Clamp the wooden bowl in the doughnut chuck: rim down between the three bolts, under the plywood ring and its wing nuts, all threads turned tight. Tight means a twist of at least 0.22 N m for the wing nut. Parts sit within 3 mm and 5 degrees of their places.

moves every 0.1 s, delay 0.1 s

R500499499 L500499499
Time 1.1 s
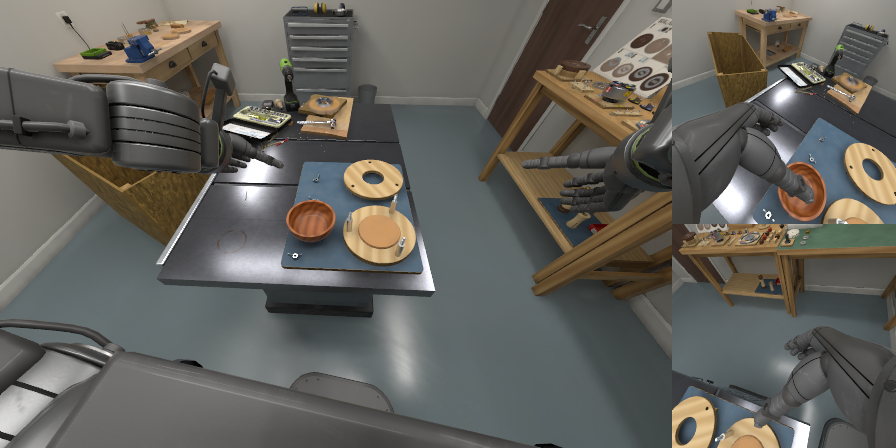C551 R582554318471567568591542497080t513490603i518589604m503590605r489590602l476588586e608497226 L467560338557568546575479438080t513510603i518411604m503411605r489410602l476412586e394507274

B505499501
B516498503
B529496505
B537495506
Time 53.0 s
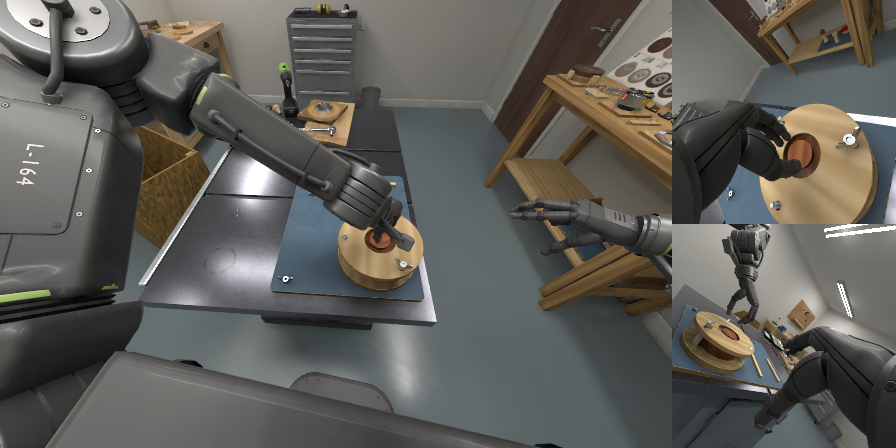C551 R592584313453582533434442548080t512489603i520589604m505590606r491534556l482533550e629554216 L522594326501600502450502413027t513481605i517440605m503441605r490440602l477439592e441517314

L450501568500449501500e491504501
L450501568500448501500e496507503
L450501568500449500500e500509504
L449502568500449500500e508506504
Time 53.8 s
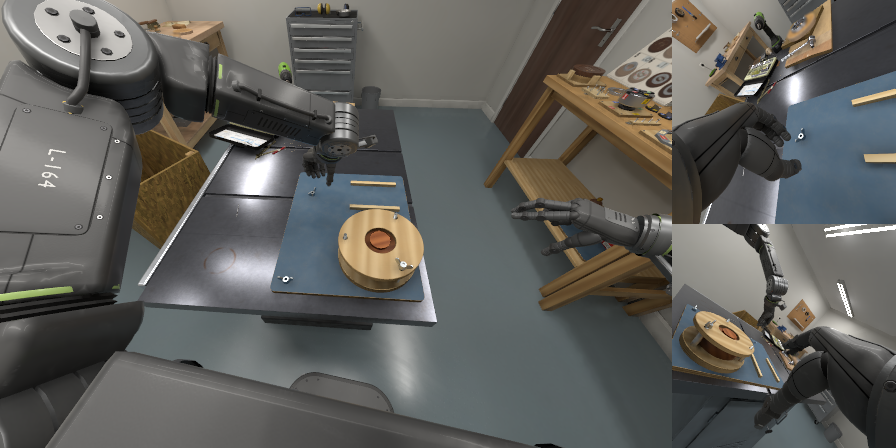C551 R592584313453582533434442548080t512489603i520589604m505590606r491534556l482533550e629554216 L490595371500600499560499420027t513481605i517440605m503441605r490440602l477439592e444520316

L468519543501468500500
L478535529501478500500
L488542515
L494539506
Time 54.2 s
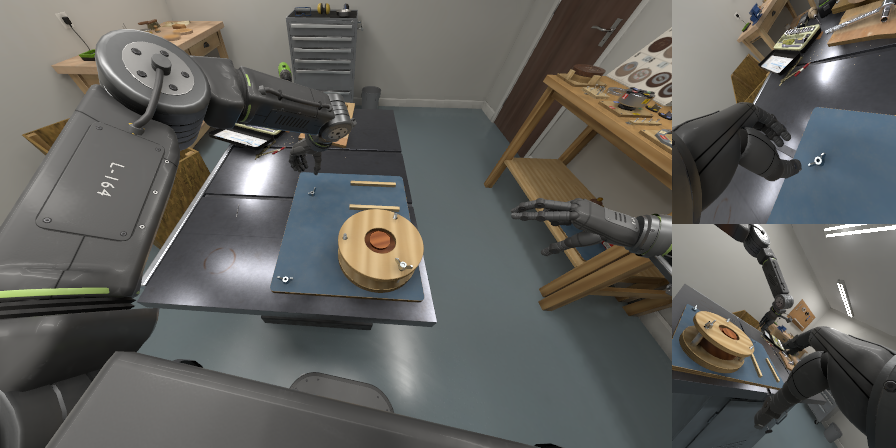C551 R592584313453582533434442548080t512489603i520589604m505590606r491534556l482533550e629554216 L481603383501600499581499441027t513481605i517440605m503441605r490440602l477439592e450530319

L497525501
hold
L499504499
hold
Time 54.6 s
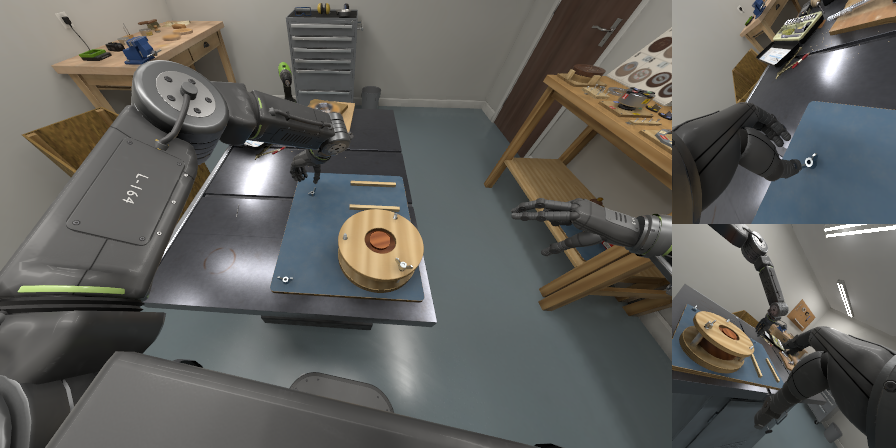C551 R592584313453582533434442548080t512489603i520589604m505590606r491534556l482533550e629554216 L481610384500600500582499442027t513481605i517440605m503441605r490440602l477439592e451534320

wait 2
L499499499
Ri499500500r500499504l500499501
Rm499500500r500501521l501497511
Ri498500500m498500500r498523542l499508532
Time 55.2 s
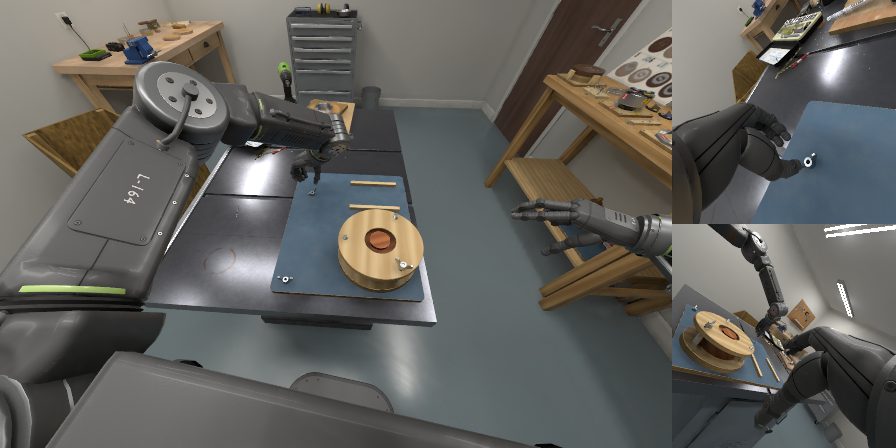C551 R592584313453582533434442548080t512489603i519589604m505590606r491532559l482532551e629554216 L481610384500600500582500442027t513481605i517440605m503441605r490440602l477439592e451534320

Rr498546541l494535539
Rr498553522l493553523
Rr500530505
Rr500515498l499521495
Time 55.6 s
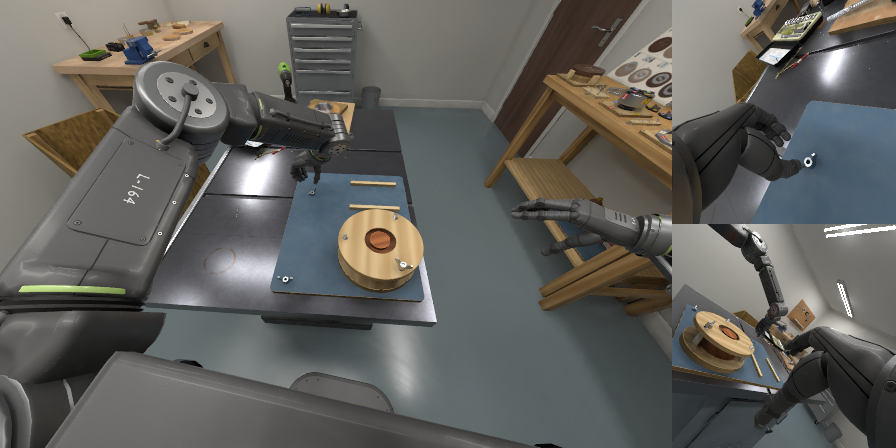C551 R592584313453582533434442548080t512489603i518589604m503590606r489580604l476573592e629554216 L481610384500600500582500442027t513481605i517440605m503441605r490440602l477439592e451534320

Rr500507498l501508497
Rr500505499l501504498 L499505499
Rl500503499 L499515499
Rl500502499 L500525498
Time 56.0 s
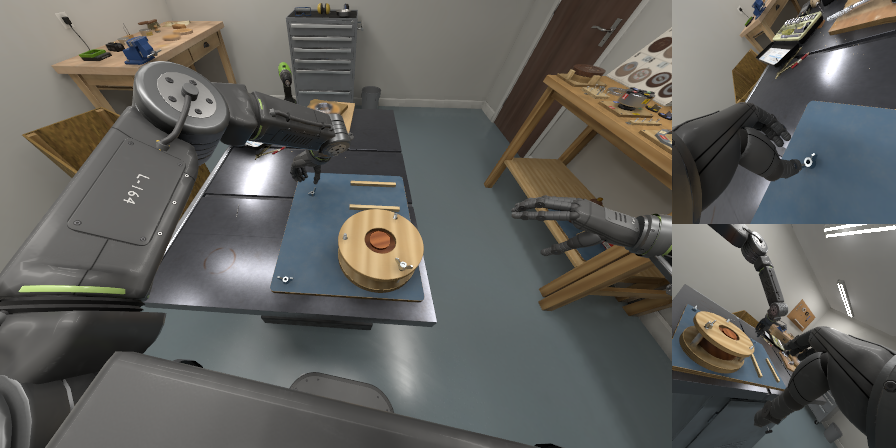C551 R592584313453582533434442548080t512490603i518589604m503590606r489589602l477586587e629554216 L481610384500600500582500442027t513481605i517440605m503441605r490440602l477439592e451534320

L500530498500499501500
L500529499i500501500
L499525499
L499517499
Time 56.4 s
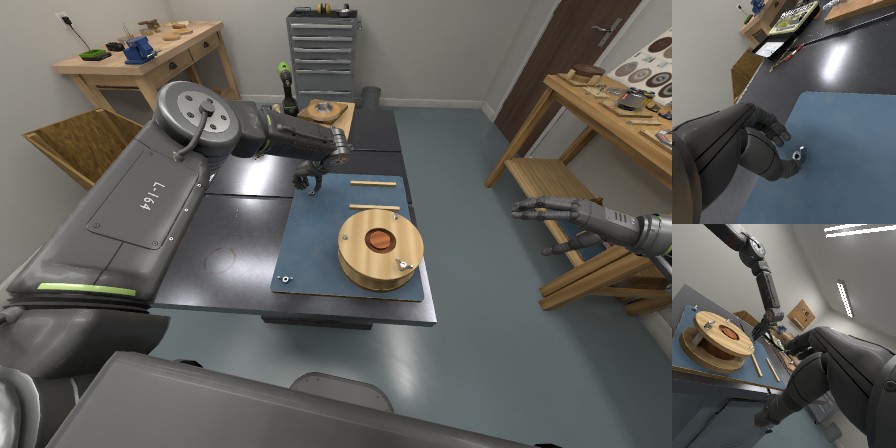C551 R592584313453582533434442548080t512489603i518589604m503590606r489590602l477588586e629554216 L481620384499600500582500443027t513481605i517441605m503441605r490440602l477439592e454542322

L499510498
L499503499
hold
Lt500495500i500505500m500504500r500505500l499504500
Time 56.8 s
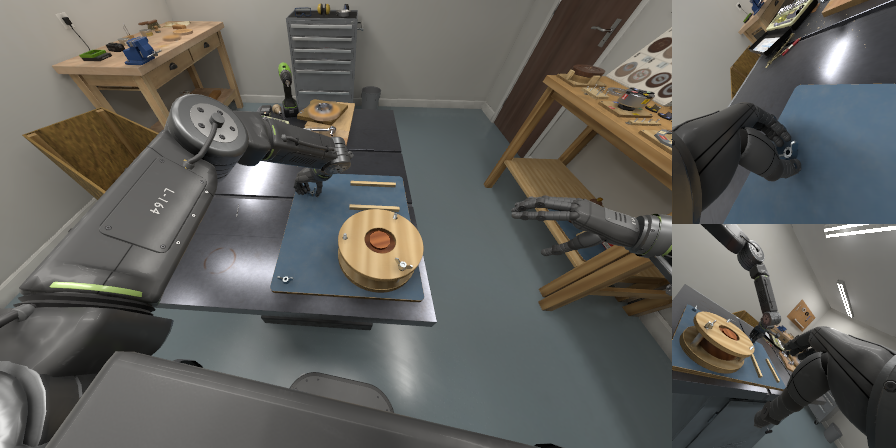C551 R592584313453582533434442548080t512489603i518589604m503590606r489590602l477588586e629554217 L481623384500600500582500443026t513480604i517441605m503441605r490440602l477439592e454543322

hold
Li500505500m500504500r500505500l500504500
Lt500494500i500506500m500504500r500505500l500506500
Lt500494500i500505500m500504500r500505500l500506500
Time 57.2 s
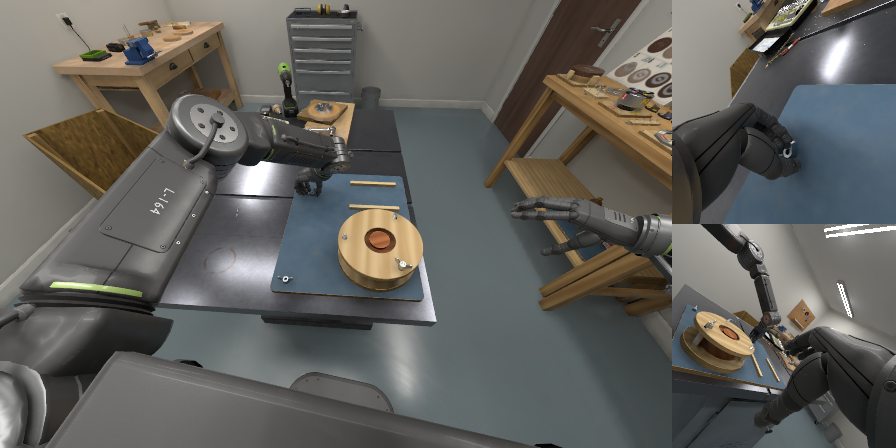C551 R592584313453582533434442548080t512489603i518589604m503590606r489590602l477588586e629554217 L482623384500600500582500443020t512479605i517446605m503445605r490446602l477443592e454543322

Lt500493500i500506500m500504501r500505500l500506500
Lt500492499m500505500r500504500
Lt500494499i500502500m500501500
Lt502477493i500509497m500505498
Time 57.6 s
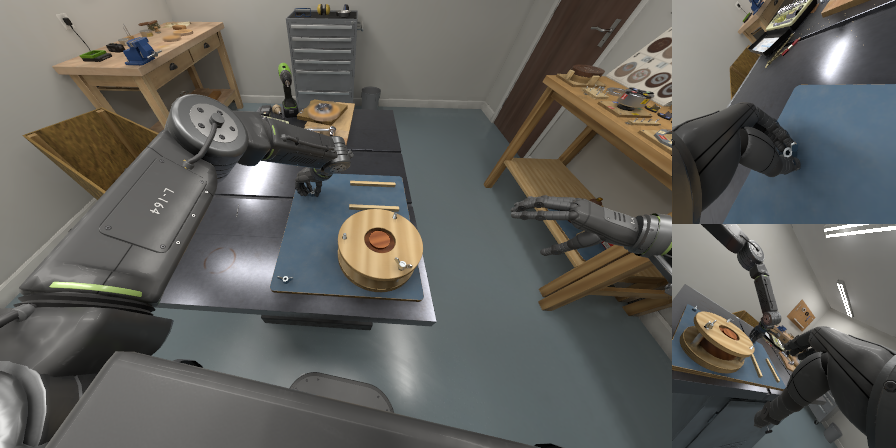C551 R592584314453582533434442548080t512489603i518589604m503590606r489590602l477588586e629554217 L482623384500600500582500443013t512478606i517452606m503450605r490452602l477450592e454543322

Lt504464484i499516493m500508496
Lt504465484i499515493r500505500l500504500
Lt503478491i500510495m501507497l500506500
Lt499486494i501508496
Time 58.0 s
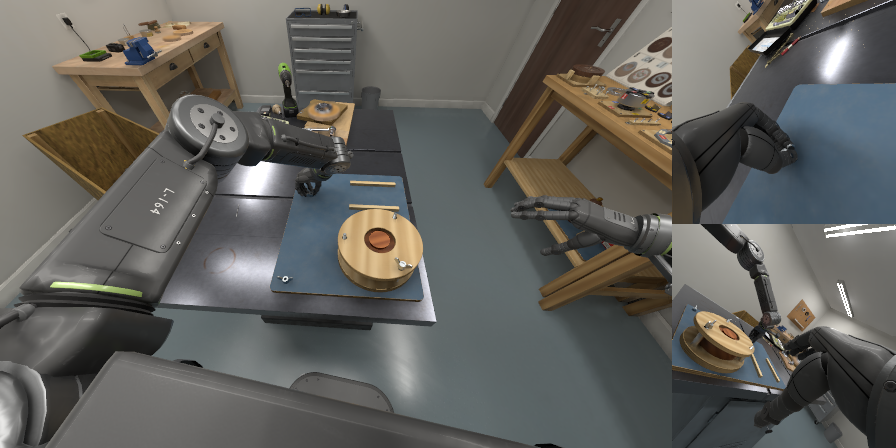C551 R592584313453582533434442548080t512489603i518589604m503590606r489590602l477588586e629554217 L482623384500600500582500443001t515468604i516457604m503451605r490454602l477452592e454543322

Lt498487495i500507497r500503499
Lt496488495
Li500506498
Lt496488496m500506498
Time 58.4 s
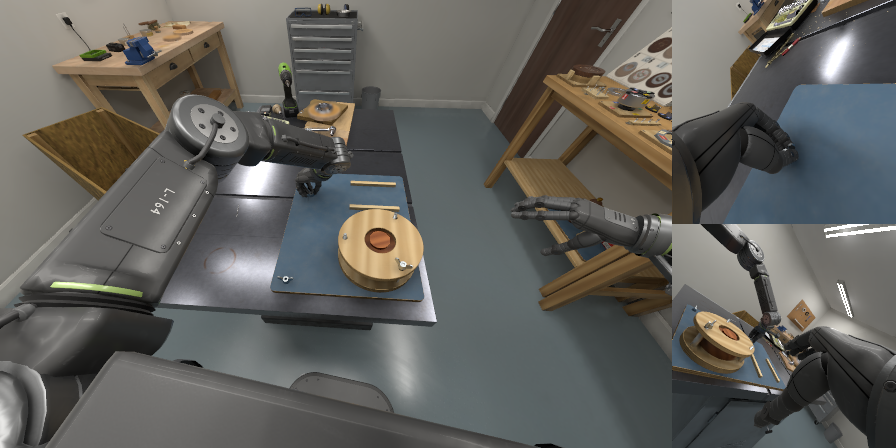C551 R592584313453582533434442548080t512489603i518589604m503590606r489590602l477588586e629554216 L481623384500600500582500443001t515469604i517457604m504452605r489456603l477456592e454543322

Lt496488496
Lt495489496i499505498
Rt500506502i500498501m500498500r500498500l500499501 L499501499t494490496i499504498m501505498
Rt500513502i500493501m500493500r500493500l500495503 L499489499t494492497m501504498
Rt500516501i500488501m500488500r500488500l500491504 L499472499m500505497
Rt500512500i500488500m500489500r500489500l500491504 L500448498t495492498i500503499m500505498e493468495
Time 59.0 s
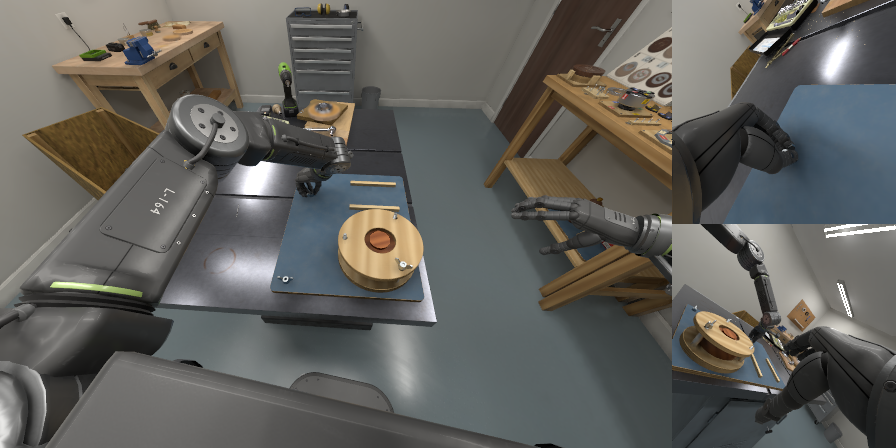C551 R592584313453582533434442548073t512498605i518583606m503585606r489585602l477584588e629554216 L481622384499600500582500443003t514470604i517457604m504451605r489456603l477456592e453541322

Rt500509500i500489500m500489500r500489500l500492503 L503431495500501500500t496493498i500501500e492459492
Rt500511500i500489500m500488500r500489500l500491502 L516429485500503500500t497492497e498456489
Rt500513500i500488500m500488500r500488500l500487501 L532439474500505500500m500502499e510458487
Rt500511500i500489500m500488500r500488500l500488500 L549459463500508500500t497493497e523464486
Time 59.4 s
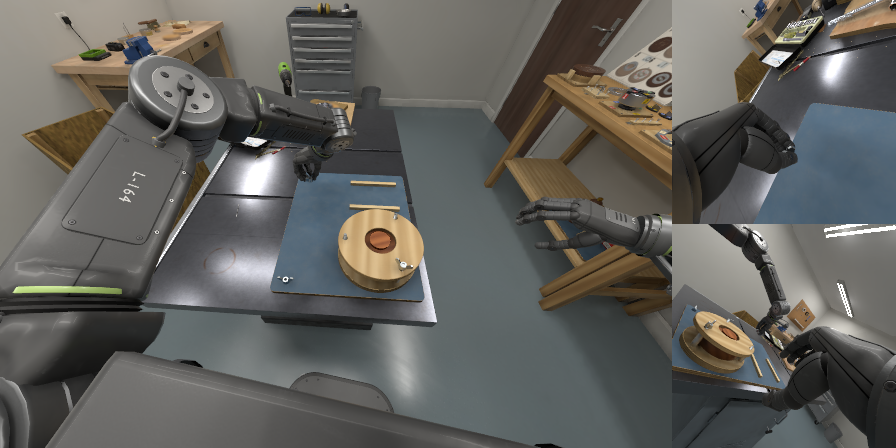C551 R592583313453582533434442548044t512512605i518568606m503570606r489570602l477572592e629554216 L484601382500600500581500441003t512470604i517457604m503451605r489456603l477456592e452527318

Rt500510500i500488500m500487500r500488500l500490500 L560477455500509500500m501504498e533472486
Rt500510500i500487500m500487500r500487500l500489500 L566490451499510500500t497493498i500502499m501506498e540482487
Rt500507499i500492499m500493499r500493500l500492500 L568496449499511500500t498491497i500503498m501506497r501503499e544487486
Rt502516495i500491497m500495498r500493500l500492500 L567498449499511500500t500490497i500504498e547491484
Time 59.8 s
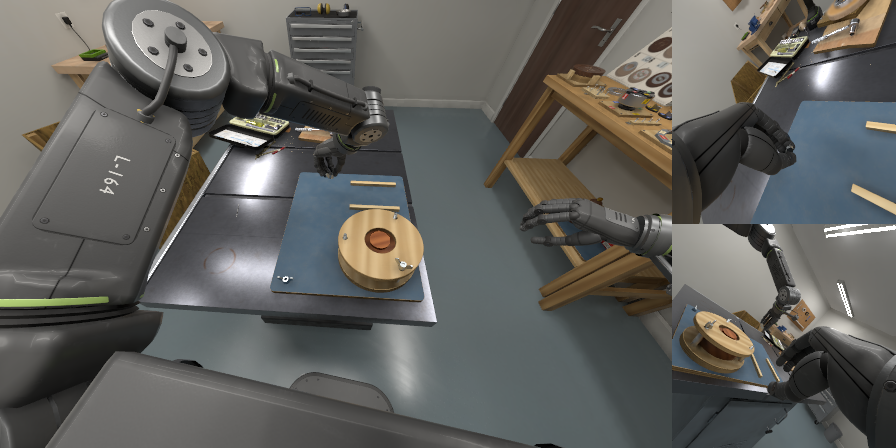C551 R592584313453582533434442548015t512525605i518553606m504554606r489554603l476557592e629554216 L504593368499600500574501433003t511470604i517457604m504452605r489456602l477456592e464519314

Rt500502500i500497500m500496500l500497500 L567499449500511500500e549493481
Rt501506498i500497499m500498499l501497500 L566499450500510499500t500488496i500504499e550496479
Rt502518491i499489496m500494497 L563499452500510499500t500489497i500503499e549499478
Rt499498501i500500501m500498500 L549506462499508499500t500493498i500502500m499504499r500501499
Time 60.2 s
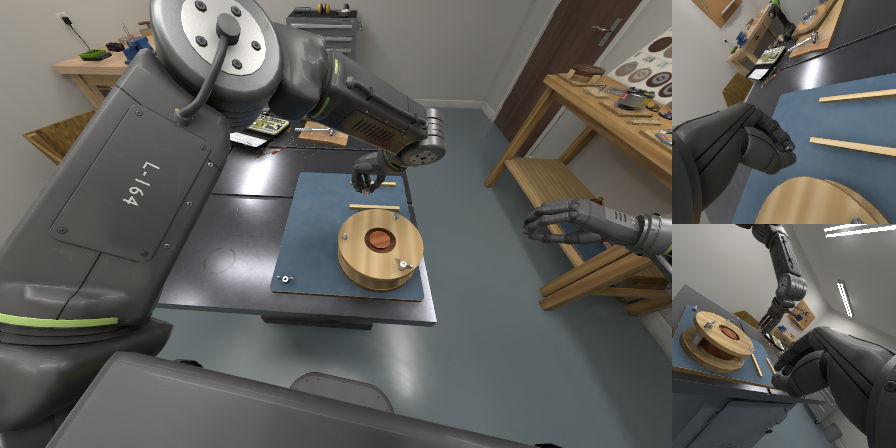C551 R592583313453582533434442548001t513534603i518547604m504549604r489549603l477551592e629554216 L527593351499600501566501425002t511469604i517457604m504452604r490457602l477456592e480517307

Rt500501500i500499500m500499501 L530514475t500492498i500503499
Rt500491503i500502501m500503502 L513515488t500493498i500503499m500503499
Rt500495502m500501501 Lt500496499i500499500m500501500r500499500
Lt500497499r500498501
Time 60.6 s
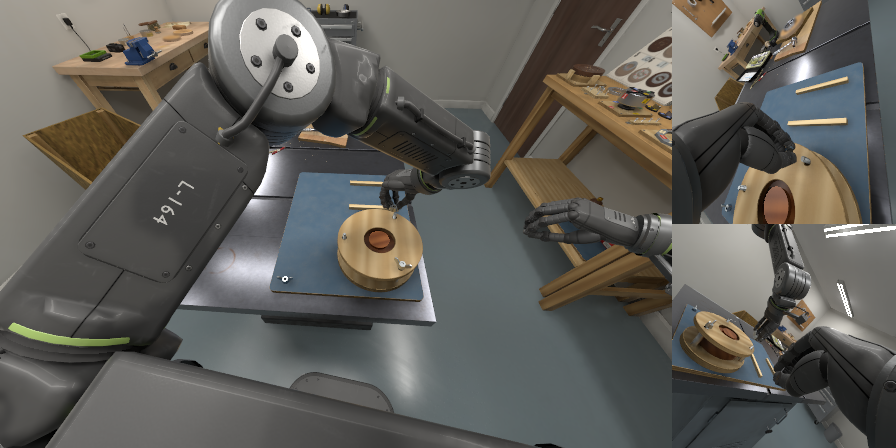C551 R592584313453582533434442548002t513533603i517547605m503549605r489549603l477551592e629554217 L537596343500600500561500421002t512470604i518457605m503452605r490457601l477456592e486519305

Lm500501499r500499500
Lt500498499
Lm500501499
L498502500t500497499i500502499m500503499r500499500l500501500
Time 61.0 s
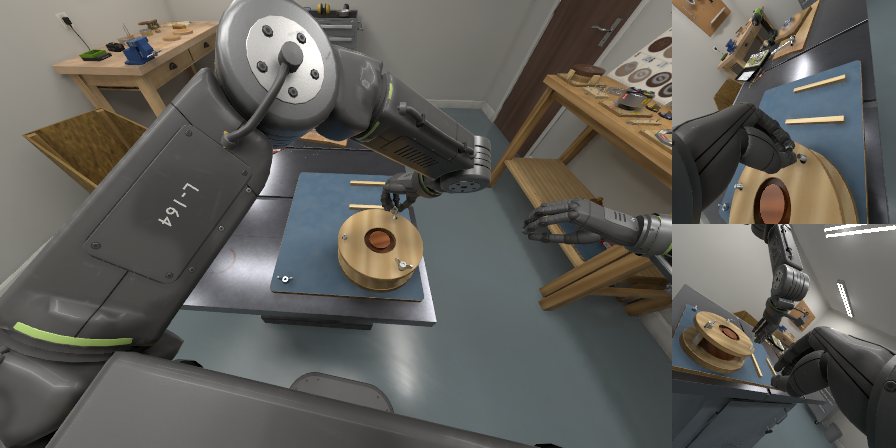C551 R592583313453582533434442548005t513531604i517548605m503549605r489549603l477551592e629554216 L537597343500600500561500421004t512470604i517455605m503451605r490456602l477456592e486519305

L497507501499500499500t501495499i500503499e498509506
L497511502t501494499i500504499m501504499e497512508
L497511501499500499500i500503499e497513508
L498509500
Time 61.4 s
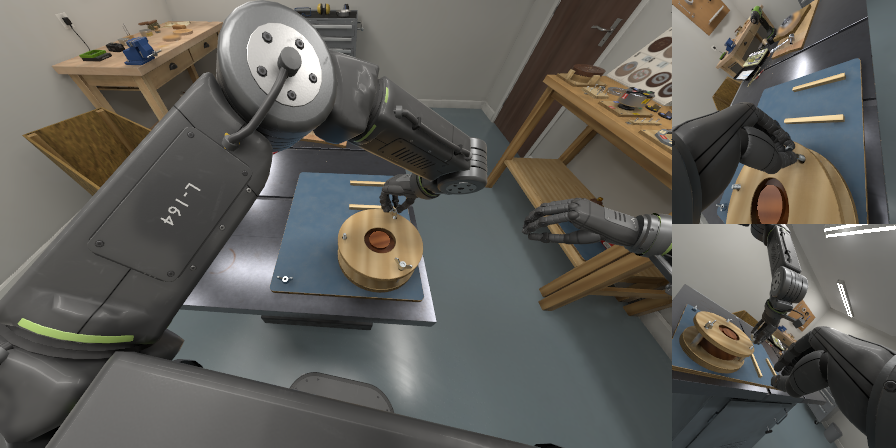C551 R592584313453582533434442548005t513531604i517548605m503549605r489549603l477551592e629554216 L537599344500600499561499421002t512469604i518456605m504452605r490455602l477457592e485522307

L499507499t500496499i500501500m500502499
L499506499t500497499
L499507499t501496499i500499500m500501500r500497500
L498507500t500502501i500496501m500499501l500495500
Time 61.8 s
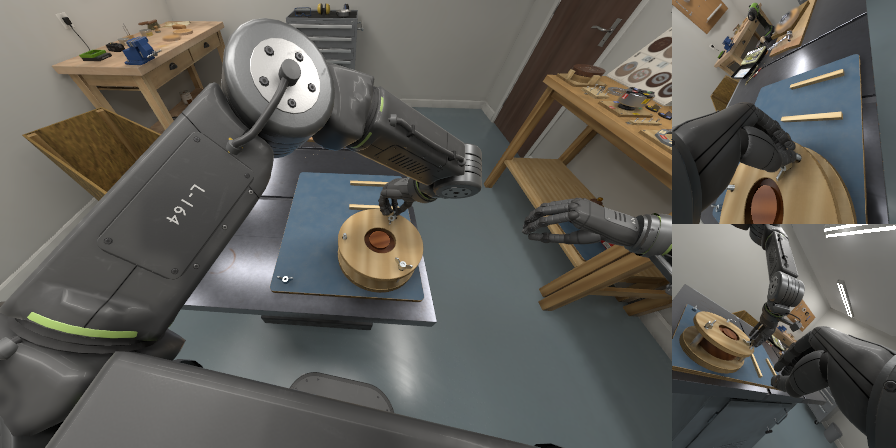C551 R592583313453582533434442548005t513531604i517548605m503549605r489549603l477551592e629554217 L537601344501600499561498421000t512467604i518457605m504454604r490455602l477457592e485524308

L498507500
Lt500504501l500495500
Li500499500
Lt501505502
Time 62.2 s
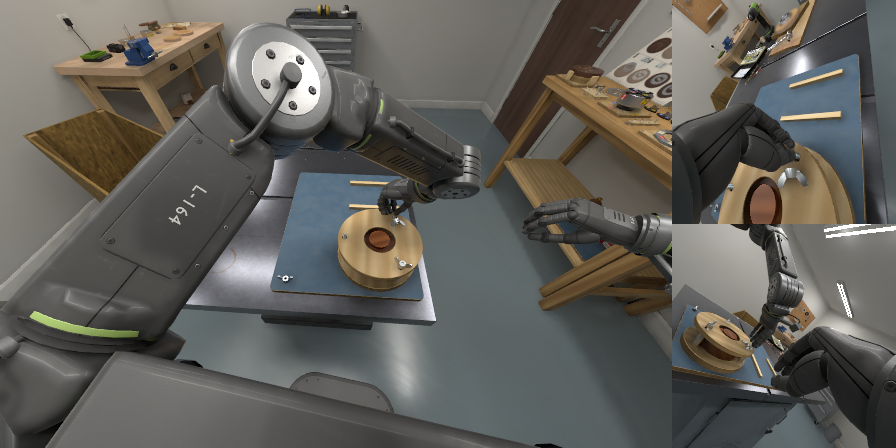C551 R592584314453582533434442548005t513531604i517548605m503549605r489549603l477551592e629554218 L537602344501600499561498421001t512466604i518453606m504453605r490452602l477452592e485524309

L498506500
L498505500
L498493500500502500500
L498479498500505500500i500499500m500499500r500499500l500499500
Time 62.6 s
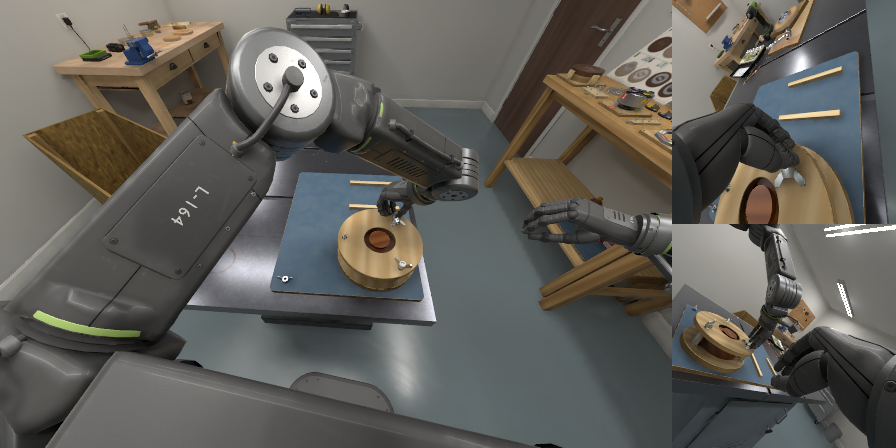C551 R592584314453582533434442548005t513531604i517548605m503549605r489549603l477551592e629554216 L537603344501600498561498421008t513473606i518453606m504453605r490452602l477451592e485524308

L498478496499515501500t499503499i500493500m500493500r500493500l500494500e486489503
L499486495498527503500t499501499i500495500m499496500r500497501l500498500e477498511
L500494494497539504500t499503499i500495500m500495500r500495500l500495500e467510520
L500498494496547505500t500499499i500500499m500499500r499500500l500499500e462513521
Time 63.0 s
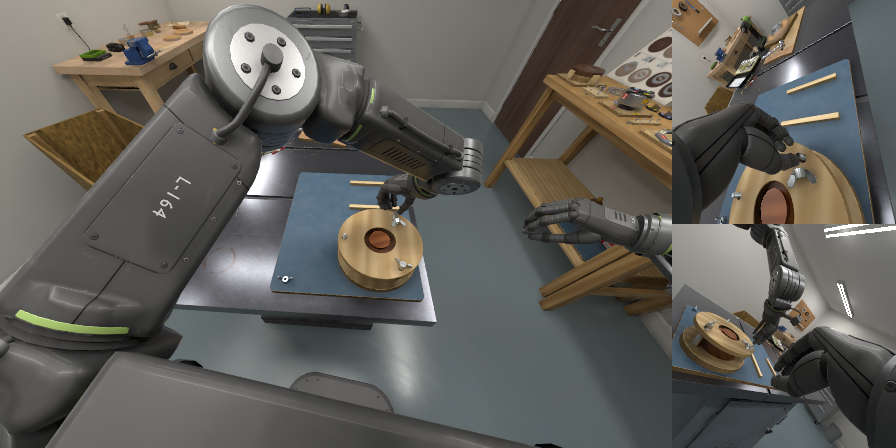C551 R592583313453582533434442548005t513531604i517548605m503549605r489549603l477551592e629554217 L537598343498600497544498410013t513474605i518448605m503448605r490448602l477447592e478523311

L500499494496551505500t500505500i500495500m500495500r500494500l500493500e465504514
L500499493496553505500t500501500i500498500m500499500r500499500l500498500e468498509
L500499491497553505500t500506500i500494500m500494500r500494500l500494499e470495506
L500499491499553505500t500510500i500490500m500490500r500490500l500490499e471498506
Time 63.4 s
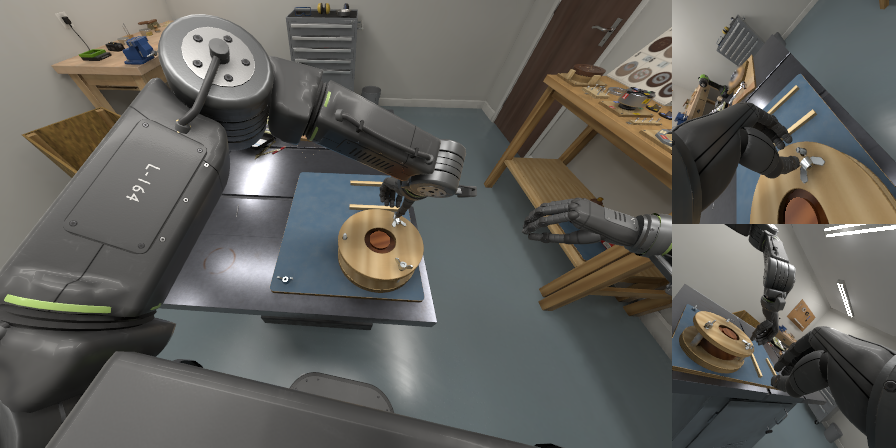C551 R592583313453582533434442548005t513531604i517548605m503549605r489549603l477551592e629554216 L537598341490599496488494401019t513477605i518445605m503445605r490444602l477443592e467523315

L499500491500553506500t500515500i500485500m500485500r500485500l500485500e473501506
L499500492501553506500t500517500i500483500m500483500r500483500l500486500e474502505
L499500492501551506500t500518500i500483500m500483500r500483500l500488498e477504505
L499500492502549505500t500518499i500484500m500483500r500485500l500489496e480505504
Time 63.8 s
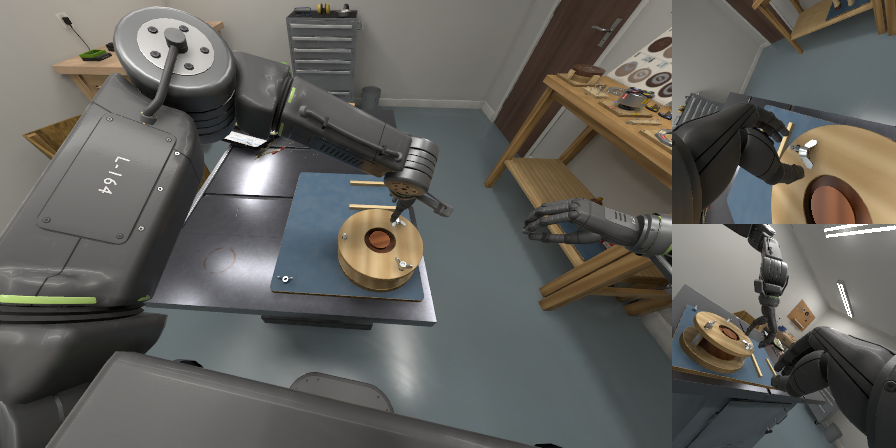C551 R592583313453582533434442548005t513531604i517548605m503549605r489549603l477551592e629554216 L537598339482598504434491426054t512494605i518426605m503427605r489426602l477425592e458523317

L499500492502542504500t500514498i500488499m500486500r500487500l499489495
L499500493502536504500i500493498l500493496
L499504495501525503500l500495497
L499509497500516502500l500498499
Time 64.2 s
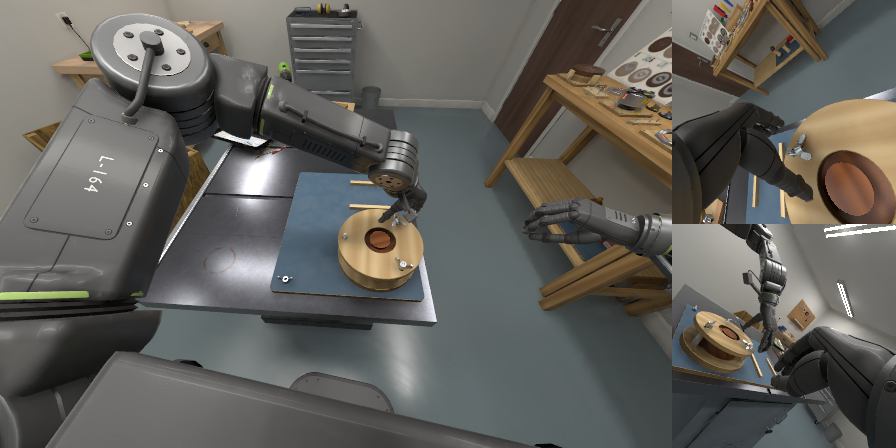C551 R592583313453582533434442548005t513531604i517548605m503549605r489549603l477551592e629554216 L537598337482597515407488464080t512510603i518413605m503411606r489411603l477414587e453525318

L498510498500508501500r500499500
L498507499500504500500i500497499
hold
hold
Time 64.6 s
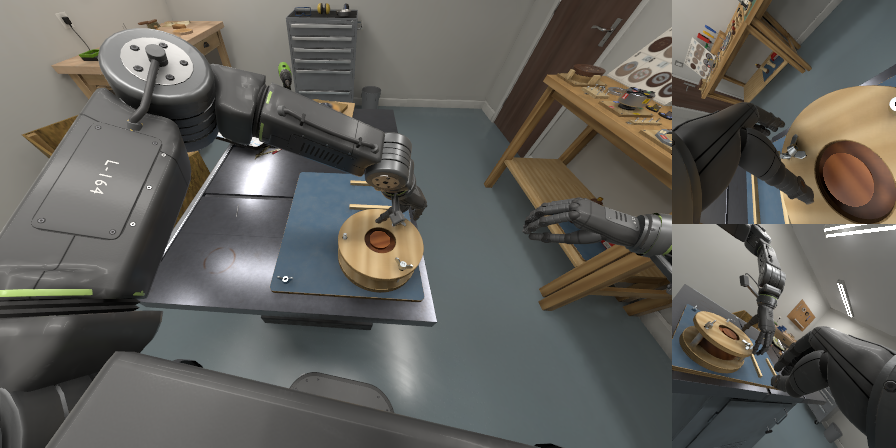C551 R592583313453582533434442548005t513531604i517548605m503549605r489549603l477551592e629554216 L537600336483597517404487474080t512511603i518413605m503410606r489410602l477412586e453527318

hold
L499499499
Lm500501500
Li498499499m500515499r500507501l500501501
Li496499499m500537489r500531497l501517506
Li496499499m501547469r502553476l504543499
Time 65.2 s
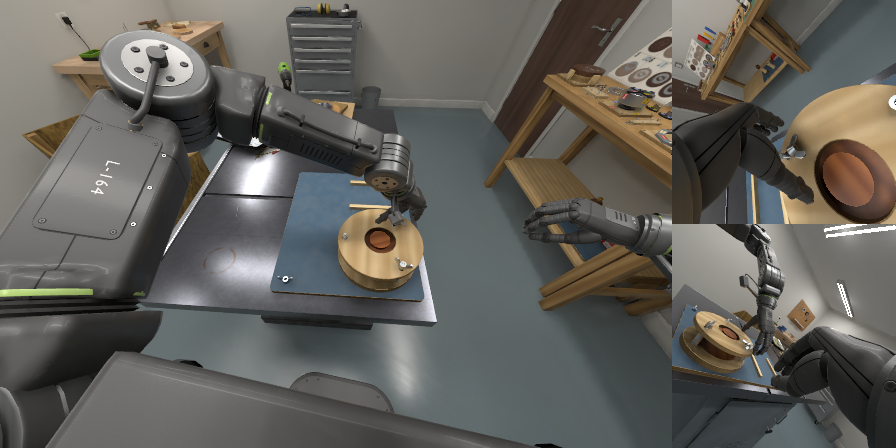C551 R592583313453582533434442548005t513531604i517548605m503549605r489549603l477551592e629554216 L537600336483597517404487475080t512511603i517413605m503421605r489415603l477414587e453527318

Lm502533462r502544459l506552476
Lm501515474r502522459l504534460
Lr501504477
Lm500501494l500500487
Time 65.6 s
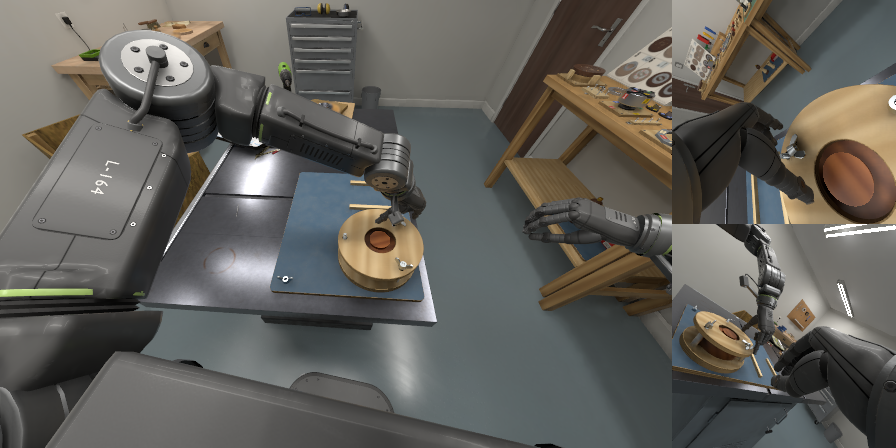C551 R592583313453582533434442548005t513531604i517548605m503549605r489549603l477551592e629554216 L537600336483597517404487475059t512511603i513415605m505463567r491466561l482469559e453527318

Lr500500497l500499496
Ll500499498
Ll501500498
Ll501500499
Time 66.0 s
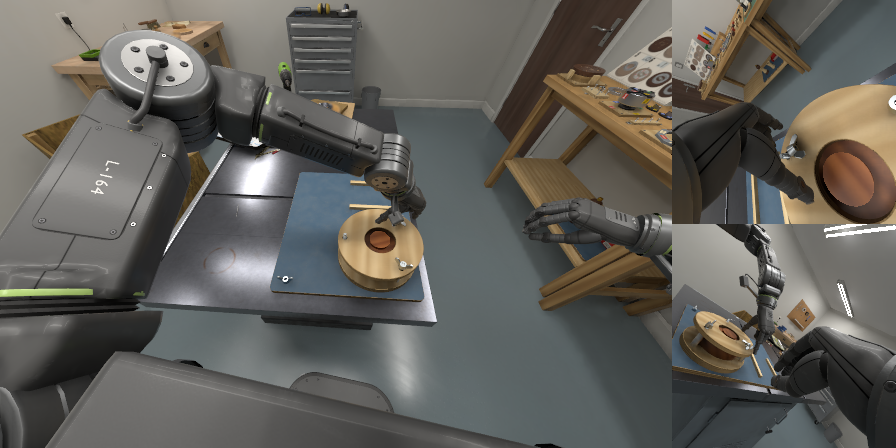C551 R592583313453582533434442548005t513531604i517548605m503549605r489549603l477551592e629554216 L537600336483597517404487475059t512511603i513414605m505463563r491466555l482467550e453527318

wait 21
Lt500492501i499504500
Lt500489498i499510495
Lt500486492i499511491
Lt500488487i500508488
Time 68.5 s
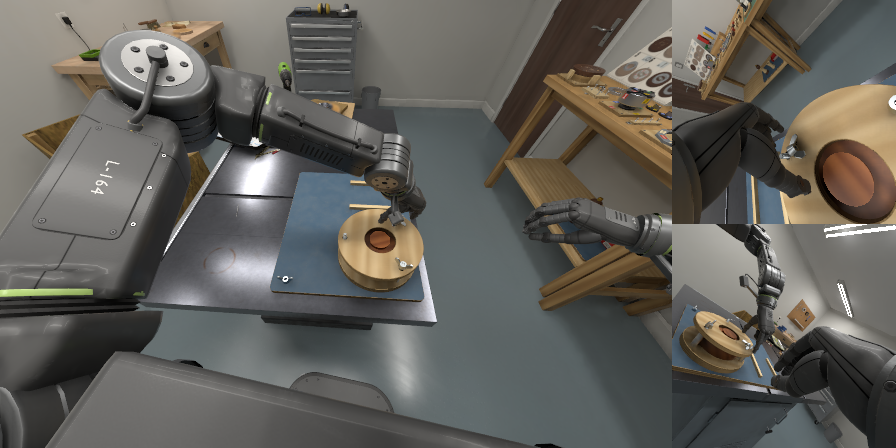C551 R592583313453582533434442548005t513531604i517548605m503549605r489549603l477551592e629554216 L537600336483597517404487475042t513499601i512426602m505463563r491466555l482467550e453527318

Lt500492494i500503496
Lt500496499i501504499m500501498r500500498l500500498
Lt500500498i501502496m500501500r500499500l500500499
Lt500501500i500499500
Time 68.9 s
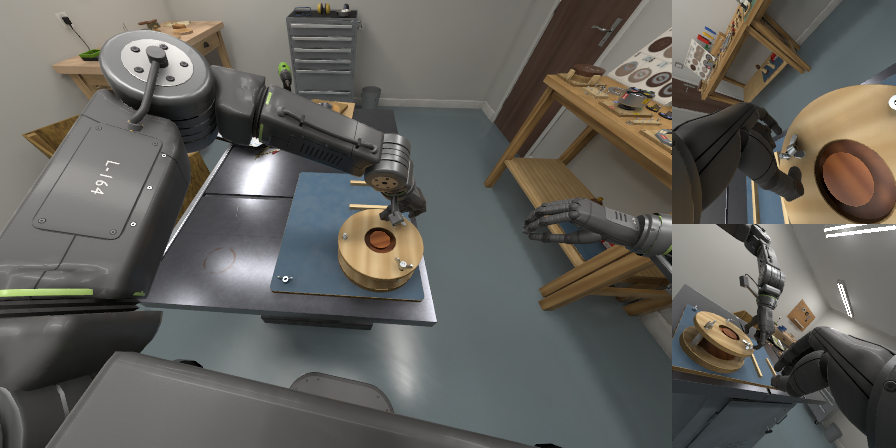C551 R592583313453582533434442548005t513531604i517548605m503549605r489549603l477551592e629554216 L537600336483597517404487475031t513491594i513431594m505464562r491466555l482467549e453527318

Lt500498499i500501500m500500499r500500499l500500499
Lt500500498i500500497m500499500r500500501l500500501
Lt500501500i500501499l500500501
Lt500502499i500498499m500500501r500500501
L499501499t500500499i499500500
L500507499t500496499i500504499m500500499r500500499l501500499
L501513499t500495499i501505499m500500497r500500497l501500498
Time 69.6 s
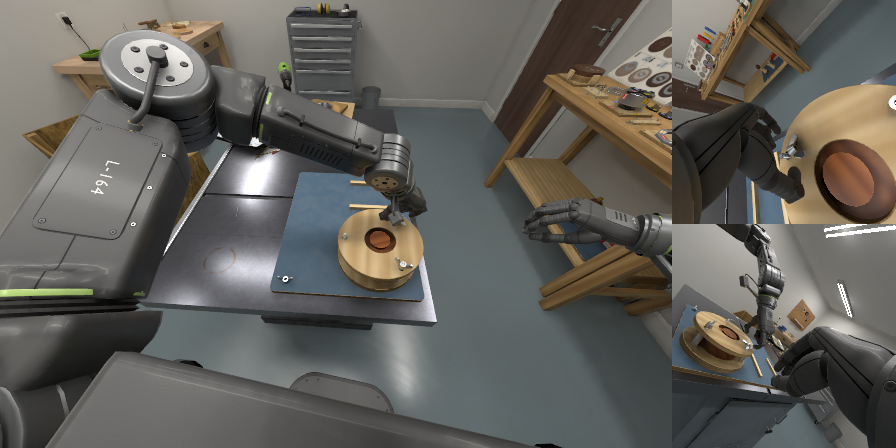C551 R592583313453582533434442548005t513531604i517548605m503549605r489549603l477551592e629554216 L537601336483597517404487475032t513491592i513430593m505463562r492466556l482467550e453527319

L501515498t500501499i500499499m501500500r500500501l501500500
L500514499500501500500t500502499i500497499m500500501r500500501l500500501
L500512499m500500502
L499510499
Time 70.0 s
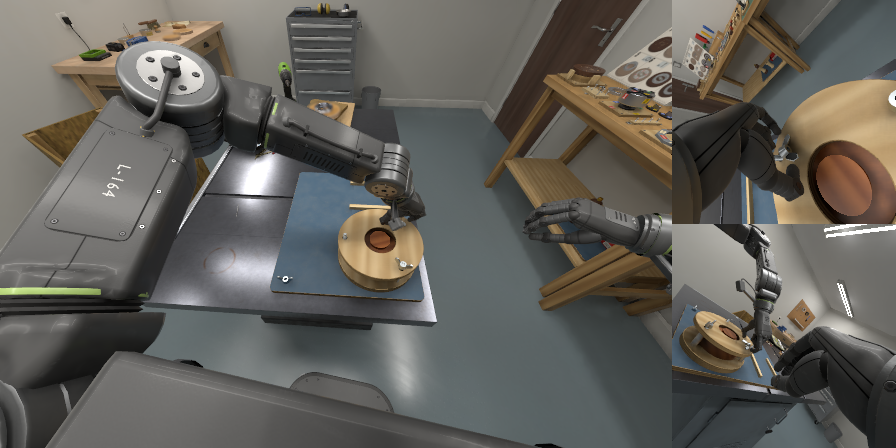C551 R592583313453582533434442548005t513531604i517548605m503549605r489549603l477551592e629554216 L538605336483597517404487475031t513490591i513431592m505463562r492466555l482467550e454530319

L499506498500500500500
hold
hold
Lt500497500i500504501
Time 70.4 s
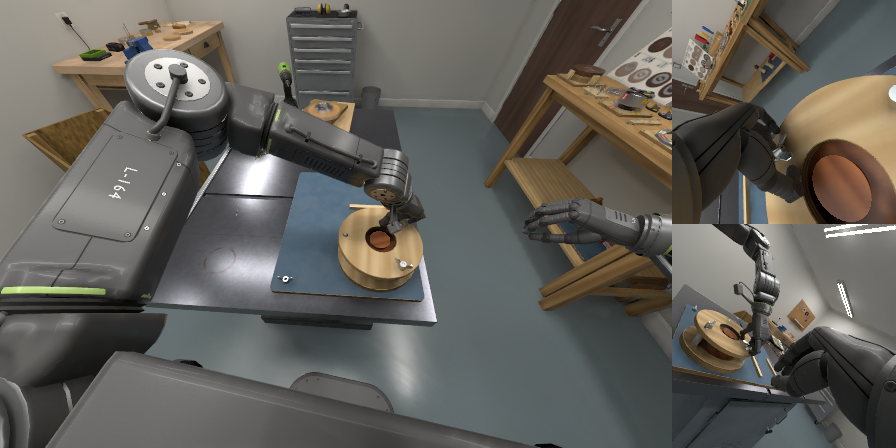C551 R592583313453582533434442548005t513531604i517548605m503549605r489549603l477551592e629554216 L538607336483597517404488475031t513491591i513431591m505463562r492466555l482467550e455531320

Lt500495500i500505501
hold
Lt501496500i501505501
L497502499t501496500i501505501
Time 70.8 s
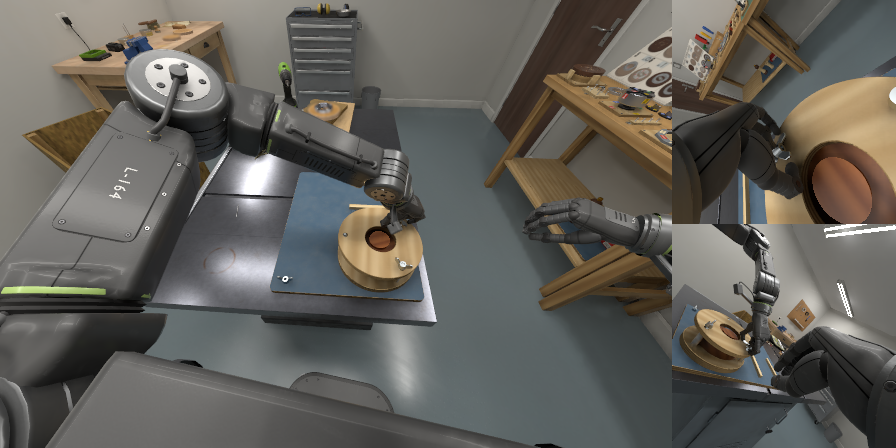C551 R592583313453582533434442548005t513531604i517548605m503549605r489549603l477551592e629554216 L538607336483597517404488475026t513487591i513433591m505463562r492466555l482467550e454531320

Lt500497499
Li501505500
Lt500502499i500501500
Lt500500499i500503500m500500498r500500499l500500499
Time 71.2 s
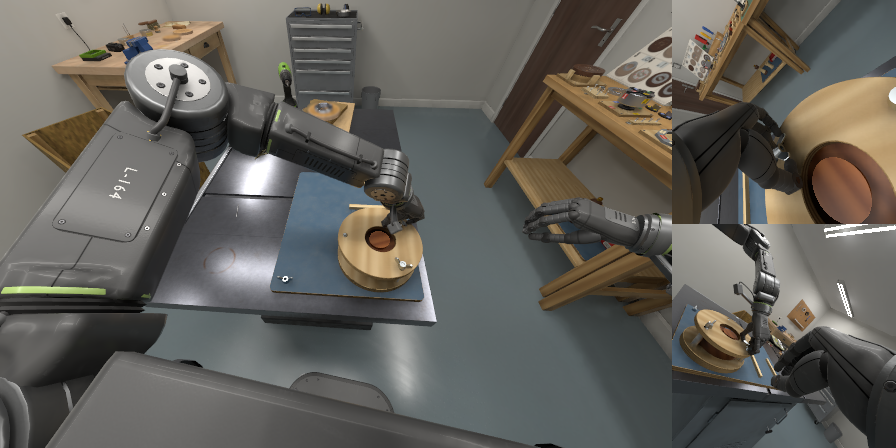C551 R592583313453582533434442548005t513531604i517548605m503549605r489549603l477551592e629554217 L538607336483597517404488475021t513484590i514437591m505463562r492466555l482467550e454531320

Lt500498500i500503500m500500497r500500497l501500498
Li500504500
Lt500497500i500504500m500500497l501500498
Li501505500r500500498l500500498
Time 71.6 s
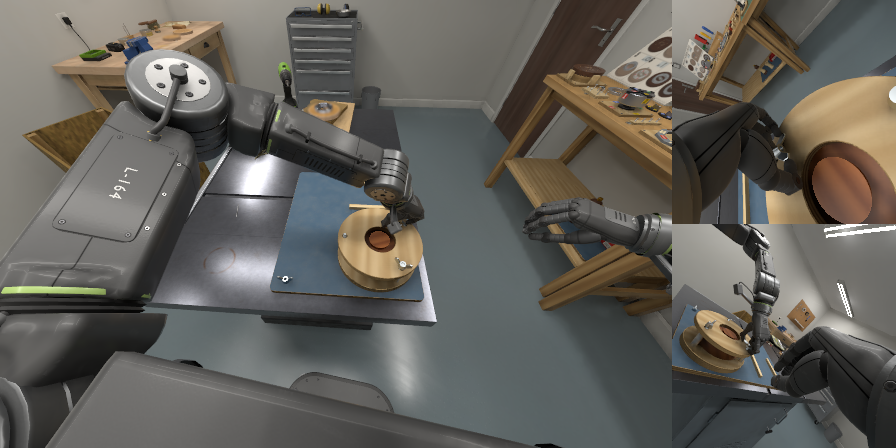C551 R592583313453582533434442548005t513531604i517548605m503549605r489549603l477551592e629554216 L538607336483597517404488475021t513484590i514437590m505463560r492466553l483467548e454531320

Lt500497499m500500497r500500498l500500498
Lt500497500i500503501r500500498l500500498
Li500503501m500500497r500500498
Lt501498500l500499499
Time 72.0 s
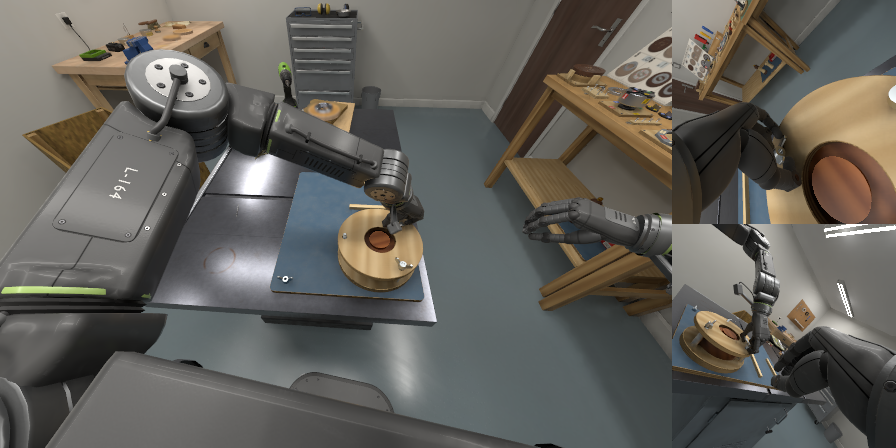C551 R592583313453582533434442548005t513531604i517548605m503549605r489549603l477551592e629554216 L538607336483597517404488475015t513480590i514441590m505463556r492466551l482467546e454531320

L498497499t501498499i500503500m500499498r500499498l500499499
L497491499t501498499i501503500
L498485499t500498500i500503500l500499499
L498480499t500498500i500502500r500499499
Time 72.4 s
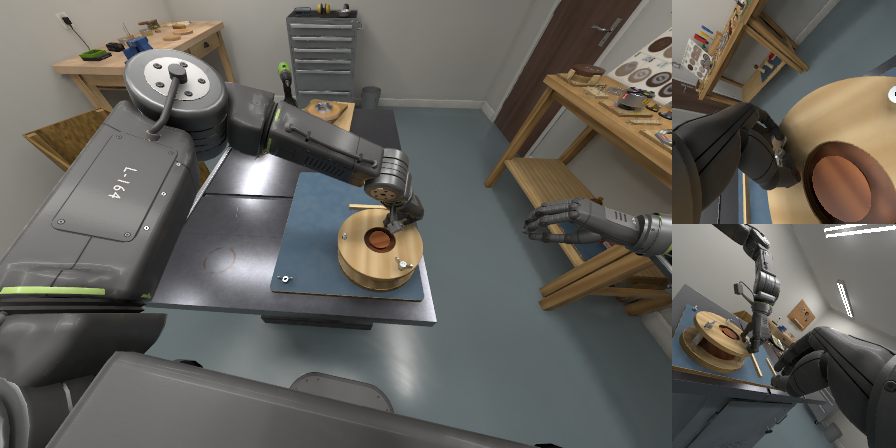C551 R592583313453582533434442548005t513531604i517548605m503549605r489549603l477551592e629554216 L538606336483597517404487475011t514477589i515445590m505462554r492465549l482466545e454530319

L499478498t500501501i499499501m500501503r500500502l500500501
L499478499t500497501i500503502m500501508r500501507l500502506
L499484499m500501508
Lt500496500i500504500
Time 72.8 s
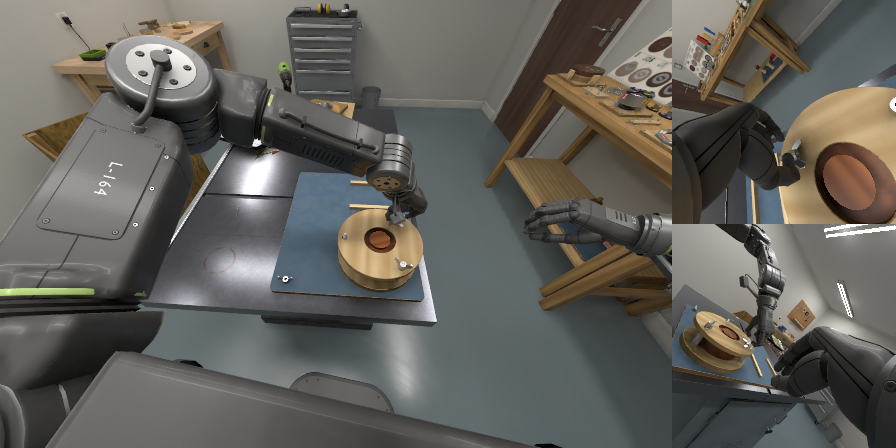C551 R592583313453582533434442548005t513531604i517548605m503549605r489549603l477551592e629554216 L538599336483597517404487475008t514476590i515447592m505464559r492466553l482467548e453527319

L498496499t501497500i501505500
Li501505500
Lt500498500i500505500
Lt500497500i501505500
